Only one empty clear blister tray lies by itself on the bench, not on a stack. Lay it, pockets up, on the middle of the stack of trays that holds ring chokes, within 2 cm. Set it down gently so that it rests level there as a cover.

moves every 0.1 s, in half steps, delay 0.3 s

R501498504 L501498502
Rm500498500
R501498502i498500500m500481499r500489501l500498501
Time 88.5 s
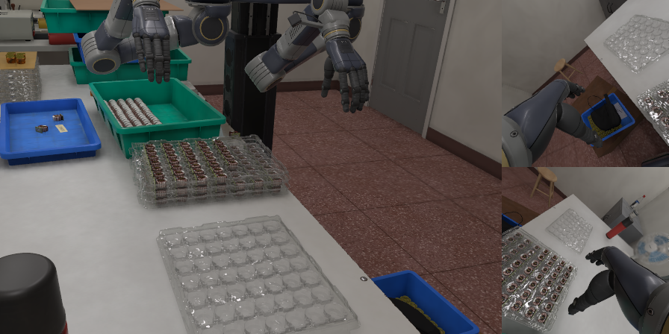C524 R453569525500600500534500406096t515488623i521606624m504606625r487607622l472604602e404573585 L556582531500600500466500594096t515512623i521394624m504394625r487393622l472396602e516583600

Ri496500500m500456485r500458494l502476507 L501500504
Ri495500500m502445462r502437467l506446496
Rm502459456r503449447l507439468
Ri498500500m502482469r502477457l505461455
Rl501489465
Rm500499494r500500496l500500486
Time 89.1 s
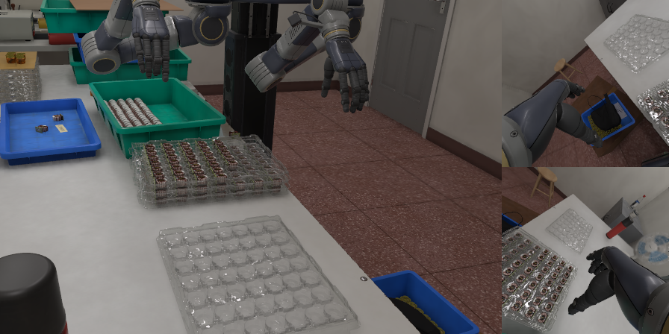C524 R453569525500600500534500406073t515488623i516605624m505548591r489543590l477550597e404573585 L556582531500600500466500594096t515512623i521394624m504394625r487393622l472396602e516583600

Rm500500495r500500498l501500497
R503498501r500500498l501500498
R508500491501498497500r500500498
R516502476502496493500r500500498
R526504456503496489500r500500498l500500499e506496473
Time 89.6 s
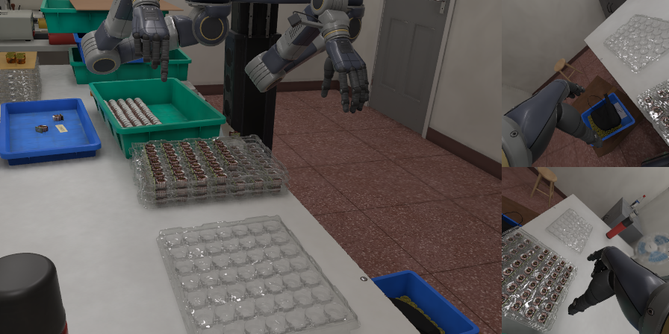C524 R453569525500600500534500406072t515488623i515605624m506543574r490539569l479538563e404573585 L556582531500600500466500594096t515512623i521394624m504394625r487393622l472396602e516583600

R535510439504494486500l500500499e509490463
R546516425508494485500e515490449
R556524411508496485500r500501499l500501499e524490436
R565536400508496485500e532490429
R573548393508498487500e538490427
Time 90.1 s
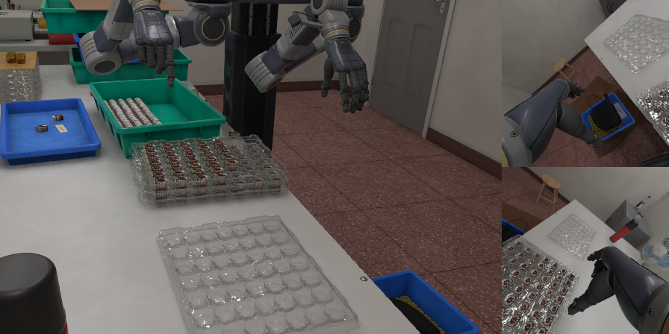C524 R460571514509599504538501408072t515488623i515605624m506543574r490539567l479538561e406571576 L556582531500600500466500594096t515512623i521394624m504394625r487393622l472396602e516583600

R577562390508502491500e546490425
R578574389507504496500e552488425
R577582392504504499500e560486424
R573584399499504504500e563484432
R565584408495506510500e566484437
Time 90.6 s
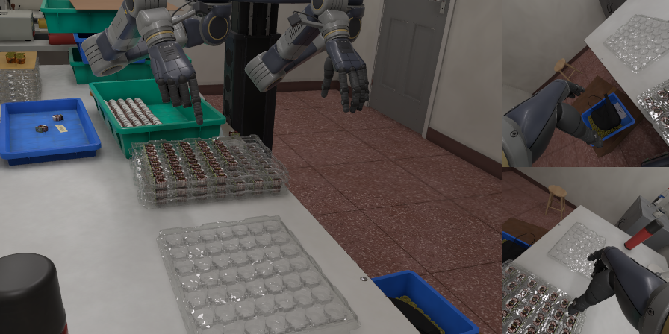C524 R481586483520597515540506408072t515488623i515606624m506543574r490540566l479539560e418568555 L556582531500600500466500594096t515512623i521394624m504394625r487393622l472396602e516583600

R557580415492506513500e569488445
R549570424488506514500e569490451
R540558433486504515500e563490461
R532544442484502516500e561492466
R525532452486502515500e553492475
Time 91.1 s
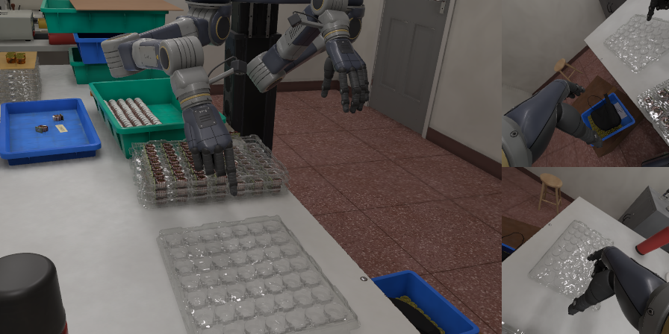C524 R496607459513598513536508407072t515488623i515606624m506543574r490540566l479539560e436563539 L556582531500600500466500594096t515512623i521394624m504394625r487393622l472396602e516583600

R518520465487502511500e540492481
R513510475490500507500e530498488
R507504487493500504500e518500492
R503502497
R503498501498500501500
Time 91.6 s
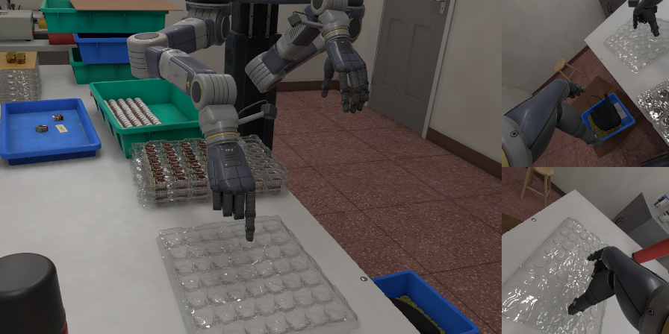C524 R503617445502600502534501406072t515488623i515606624m506543574r490540566l479539560e448561533 L556582531500600500466500594096t515512623i521394624m504394625r487393622l472396602e516583600

hold
hold
hold
hold
R499494504
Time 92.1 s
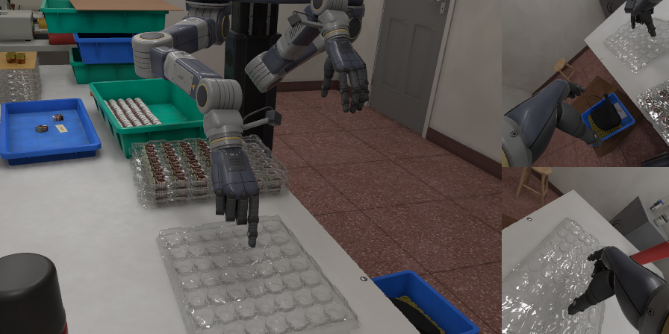C524 R503617444500600500534500406072t515488623i515606624m506543574r490540566l479539560e449561533 L556582531500600500466500594096t515512623i521394624m504394625r487393622l472396602e516583600

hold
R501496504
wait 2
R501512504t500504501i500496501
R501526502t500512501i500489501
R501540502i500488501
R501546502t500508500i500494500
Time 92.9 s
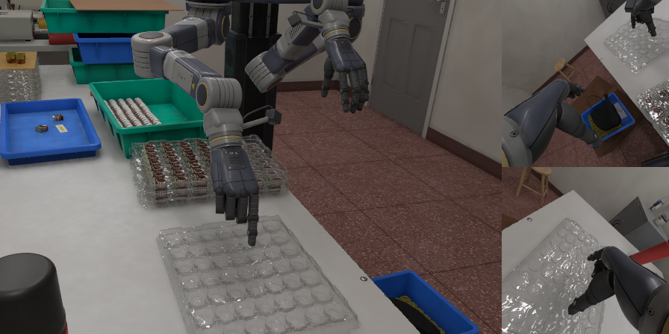C524 R503617444500600500534500406072t515488623i515605624m506543574r490540566l479539560e449562533 L556582531500600500466500594096t515512623i521394624m504394625r487393622l472396602e516583600

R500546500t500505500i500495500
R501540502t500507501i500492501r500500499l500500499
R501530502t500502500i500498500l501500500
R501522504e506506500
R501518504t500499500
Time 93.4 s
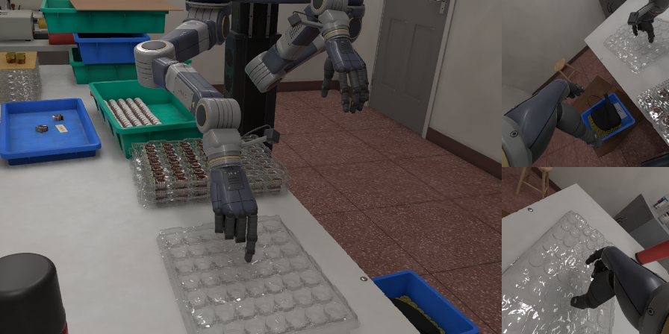C524 R503629444500600500534500406051t515502624i516592625m506543574r490540566l479539560e451568533 L556582531500600500466500594096t515512623i521394624m504394625r487393622l472396602e516583600

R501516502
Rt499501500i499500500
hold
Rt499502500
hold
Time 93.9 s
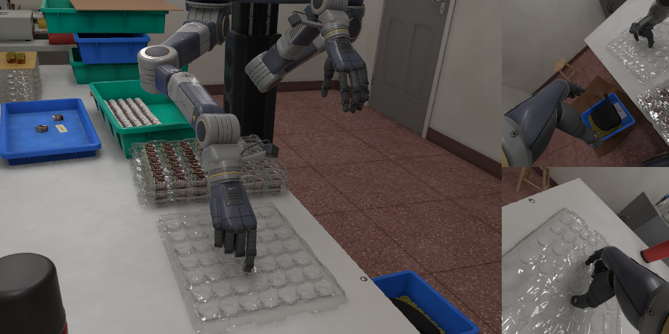C524 R503634444500600500534500406050t516502624i516590625m506543574r490540566l479539560e452570533 L556582531500600500466500594096t515512623i521394624m504394625r487393622l472396602e516583600

R499502503t499501500i500503500
R499488503
R499472504i500503500
R502454508t500499500
R504448513
R508460518i500499500
R509480520
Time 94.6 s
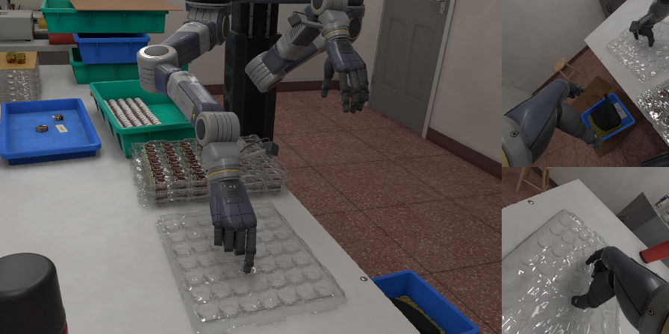C524 R503631444500600500534500406051t514502624i515593625m506543574r490540566l479539560e450567533 L556582531500600500466500594096t515512623i521394624m504394625r487393622l472396602e516583600

R507494515
R502498508
hold
hold
R499510503
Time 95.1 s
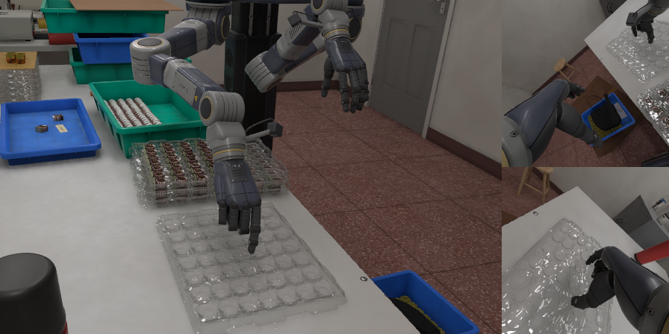C524 R505624447500600500534500406052t515501624i515592625m506543574r490540566l479539560e447565534 L556582531500600500466500594096t515512623i521394624m504394625r487393622l472396602e516583600

R499522503500498500500
R501530502e508512500
R501530502
R501528502
R501522504
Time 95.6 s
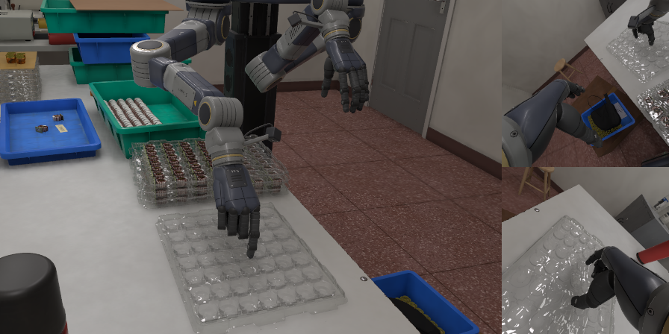C524 R504629447500600500535500406052t515501624i515592625m506543574r490540566l479539560e448567534 L556582531500600500466500594096t515512623i521394624m504394625r487393622l472396602e516583600

R501516502
R501514502
hold
R501506504
hold
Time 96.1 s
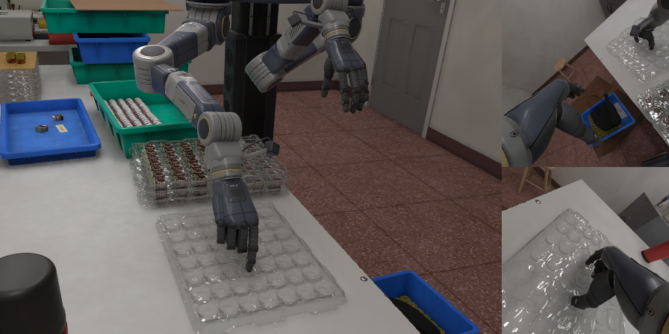C524 R504635447500600500535500406051t515501624i515592625m506543574r490540566l479539560e449570534 L556582531500600500466500594096t515512623i521394624m504394625r487393622l472396602e516583600

Ri500501500
Ri501501500
R501502504
R501498504t501505500i501496500
Rt500506500i500494500
R501498504
Rt500506500i500494500
Rt500505500i500494500
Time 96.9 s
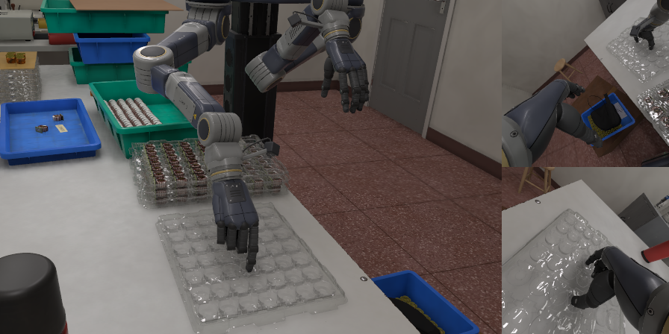C524 R504634447500600500535500406047t515504624i515590625m506543574r490540566l479539560e449570534 L556582531500600500466500594096t515512623i521394624m504394625r487393622l472396602e516583600

Rt500505500i500494500
Rt500504500i500494500
Rt500504500i500494500
hold
Rt500503500i500495500
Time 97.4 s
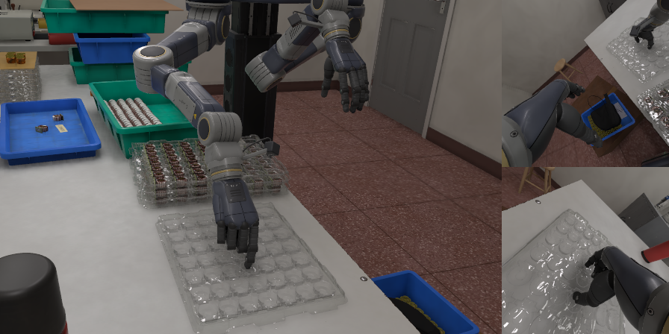C524 R504634447500600500535500406036t515512624i515582625m506543574r490540566l479539560e449570534 L556582531500600500466500594096t515512623i521394624m504394625r487393622l472396602e516583600

Rt501500500i500499500
Rt501507500i501492500m500500499r500500499l500500499
Rt501514498i502485498m500500497r500500497l500500497
Rt501518497i502481497
R501496504m500500497r500500497l501500497
R501482504t501519497i502480497m500500497r500500497l501501498
R501462502m500500497l501501498
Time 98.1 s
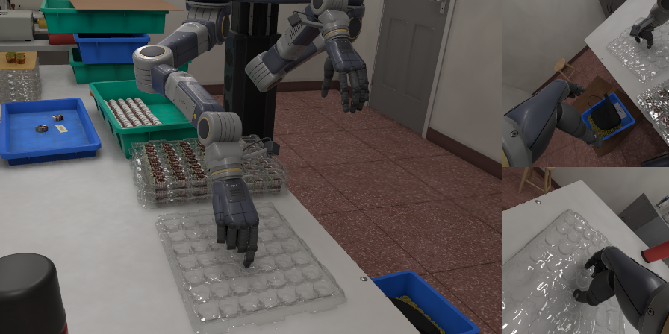C524 R504634447500600500535500406031t515515624i515578625m506543571r490540563l479539557e449570534 L556582531500600500466500594096t515512623i521394624m504394625r487393622l472396602e516583600

R501440502m500500497r500500497l500500498e494468495
R499424504m500500497l500500498e492460494
R495416518500494500500m500500497r500501497l500500498e475460506
R491414538500484500500e460462513
R484430564500474500500m501501497r500501498l500501498
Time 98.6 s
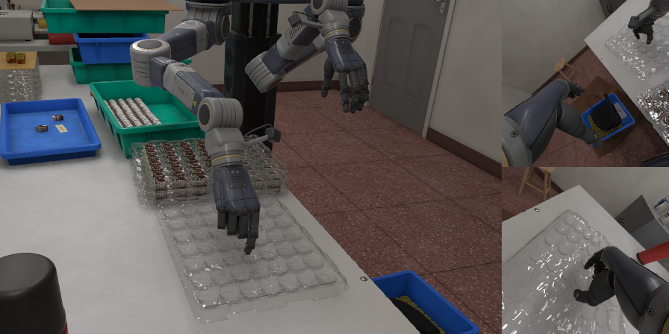C524 R504621448500600500535500406031t515515624i515578625m506544566r490540559l479540553e447564534 L556582531500600500466500594096t515512623i521394624m504394625r487393622l472396602e516583600

R480450582500466500500
R480470577500464500500
R483482566502462499500m500501499r499501499l500501499
R486492561502462499500e465510528
R486496563502462499500
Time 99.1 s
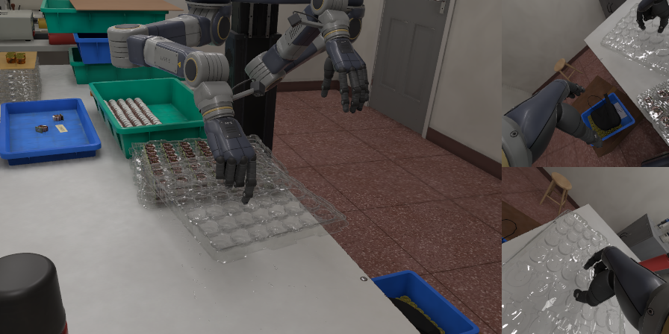C524 R499607465500600499559499419031t515515624i515578625m507545563r490541557l478541551e431559542 L556582531500600500466500594096t515512623i521394624m504394625r487393622l472396602e516583600

R485496566502462499500r500502499
R483496566500462500500
R483498566500462500500
R485498566502462499500e477516528
R484498568502462499500e476512531
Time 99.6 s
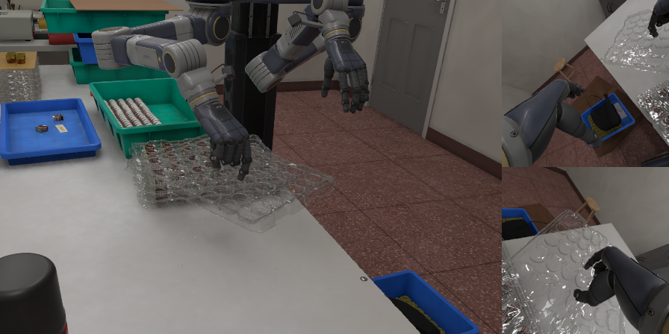C524 R494606482500600499584500445032t515515624i515578625m507545563r490543555l478542551e421563551 L556582531500600500466500594096t515512623i521394624m504394625r487393622l472396602e516583600

R484498570500462500500e481514527
R482498571500462500500e482516529
R482500571503462501500e482514529
R483500572503462501500e485512526
R484500574502462499500e486514528
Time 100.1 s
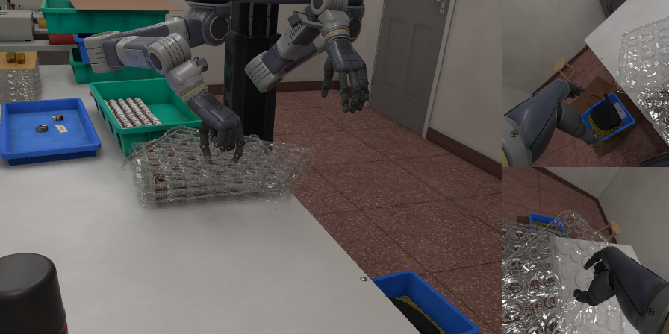C524 R490606498500600499597500475032t515515624i515578625m507545563r490543555l478542551e414567560 L556582531500600500466500594096t515512623i521394624m504394625r487393622l472396602e516583600

R484500574502462499500e484512530
R483500572500464500500e488510527
R482502569501464502500e489508524
R485504566503466501500e490508522
R488512554502476499500e491508524
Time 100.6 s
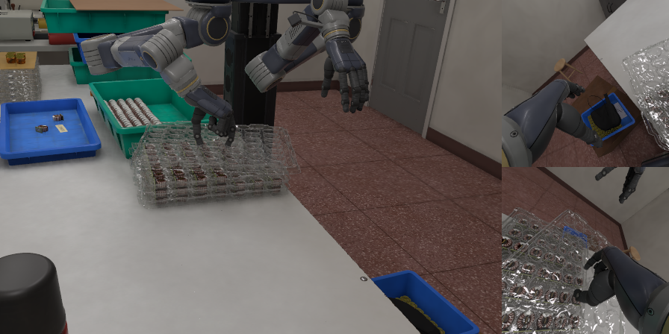C524 R485606518500600499599500511032t515515624i515578625m507545563r490543555l478542551e410570568 L556582531500600500466500594096t515512623i521394624m504394625r487393622l472396602e516583600

R490520543502484499500e493514523
R494524529
R497524518
R499514509
hold
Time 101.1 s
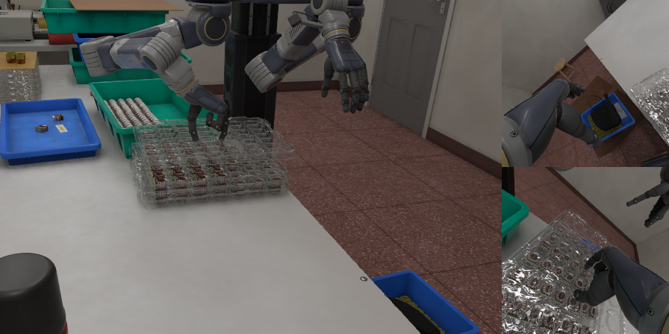C524 R481611531500600500595500530032t515515624i515578625m507545563r490543555l478542551e408574575 L556582531500600500466500594096t515512623i521394624m504394625r487393622l472396602e516583600

hold
R501510504
R500522506
R500522506
R499516504
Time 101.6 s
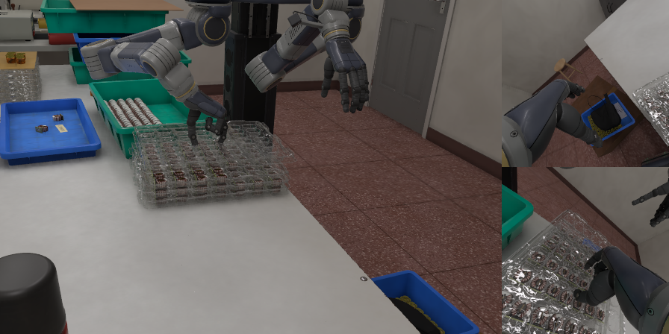C524 R481614532500600501595500530032t515515624i515578625m507545563r490543555l478542551e408576576 L556582531500600500466500594096t515512623i521394624m504394625r487393622l472396602e516583600

R501514504
R501512504
hold
hold
R501502502t500515498i501485498
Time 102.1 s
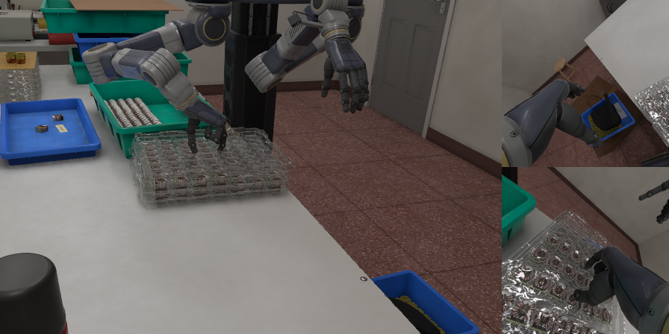C524 R481618532501600501595499530032t515515624i515578625m507545563r490543555l478542551e408579578 L556582531500600500466500594096t515512623i521394624m504394625r487393622l472396602e516583600

Rt500505500i500495500
Rt500499500i500501500
Rt500498500i500502500
Rt500497500i500503500
Rt500496500i500504500
Rt500495500i500506500m500499505r500498504l500498504
Rt500495500i500506500m500498507r500499503l500499503
Rt500495500i500505500m500499508r500498507l501498506
Ri500504500m499500506r500499504l501499503
R501498502t500493500i501506500m499500504r500500502l500500503
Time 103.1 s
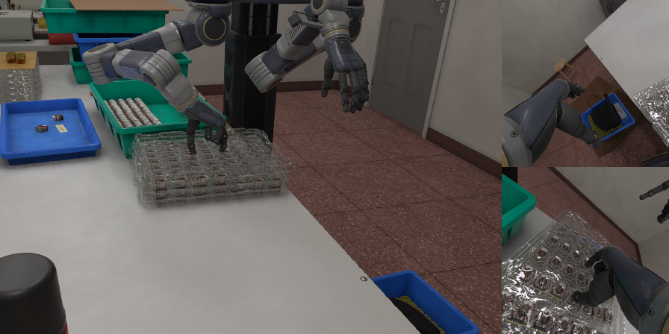C524 R481618532500600500595499530040t515509624i515585625m507544568r490542559l478541554e408579578 L556582531500600500466500594096t515512623i521394624m504394625r487393622l472396602e516583600

R501490502t500489499i501511499m500500503r500500502l500500502
R501478502t500492500i500508500e495484497
R501468502t500498500i500502500m500500501r500500502
R501462504t500498500i500501500r500500502l500500501
R503450503t500491499i500509499
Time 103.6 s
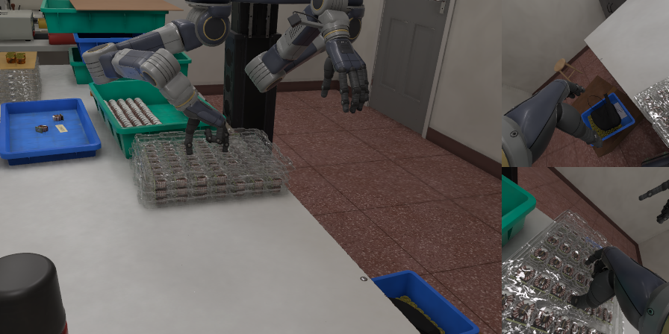C524 R481616532500600500595500530056t515499624i515596625m506544574r490541563l478540558e408577577 L556582531500600500466500594096t515512623i521394624m504394625r487393622l472396602e516583600

R503438501t500489499i500511499l501500501
R501434502r500499501e496464487
R501440502e494462489
R501454502
R501468502
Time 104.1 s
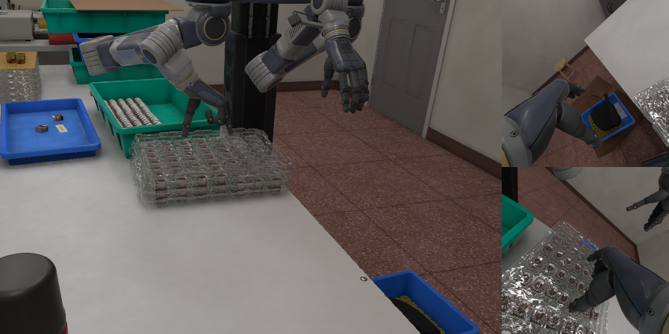C524 R481602532500600500595500530071t515488623i515605624m506544574r490541566l479539559e407570575 L556582531500600500466500594096t515512623i521394624m504394625r487393622l472396602e516583600

R501482502
hold
hold
hold
hold
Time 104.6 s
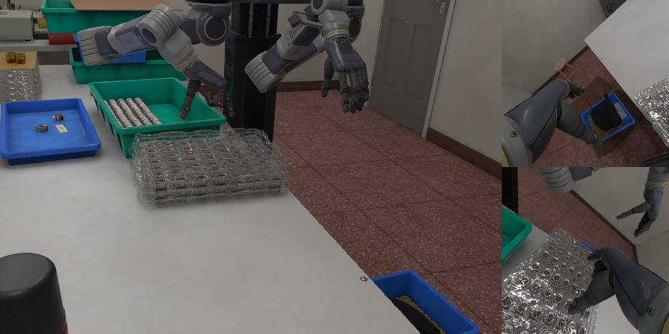C524 R481595532500600500595500530072t515488623i515605624m506544574r490540566l479540559e406566573 L556582531500600500466500594096t515512623i521394624m504394625r487393622l472396602e516583600

hold
R501500502
hold
hold
hold
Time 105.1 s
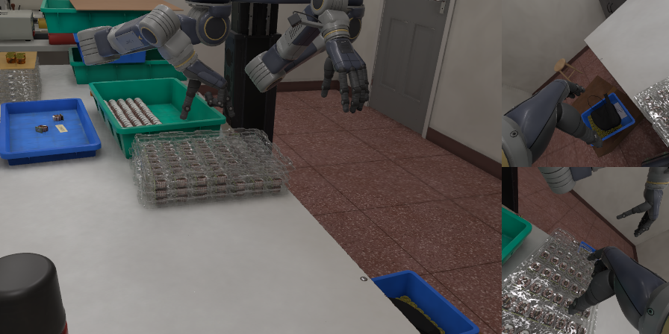C524 R481595532500600500595500530072t515488623i515605624m506544574r490540566l479540559e406566573 L556582531500600500466500594096t515512623i521394624m504394625r487393622l472396602e516583600

hold
hold
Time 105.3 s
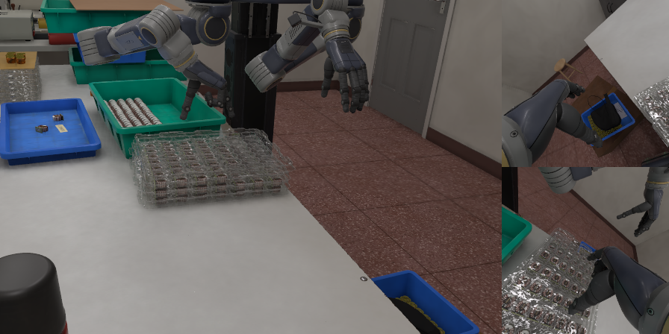C524 R481595532500600500595500530072t515488623i515605624m506544574r490540566l479540559e406566573 L556582531500600500466500594096t515512623i521394624m504394625r487393622l472396602e516583600

hold
hold
hold
hold
hold
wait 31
done
